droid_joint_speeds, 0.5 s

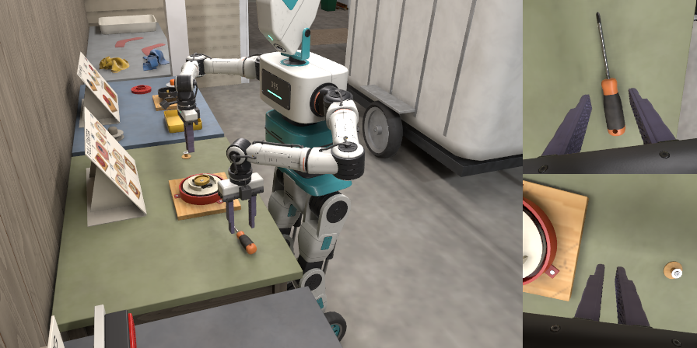R joints 85 50 -83 115 -92 94 -109, 409 -200 969, 1 1 -100, -9 -100 -1, 17. L joints 80 62 -86 111 84 -86 -43, 421 290 918, 0 0 -100, -100 4 0, 56. Torso joints 400. Base. Camera 885 1314 1745, -40 -77 -50, -89 46 0

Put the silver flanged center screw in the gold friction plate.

[-0.22, 0.71, 0.00, 0.05, -0.11, -0.21, -0.25, 0.87, 0.00, 0.00, 0.00, 0.00, 0.00, 0.00, 0.00, 0.56, 0.000, 0.000, 0.000, 0.000]
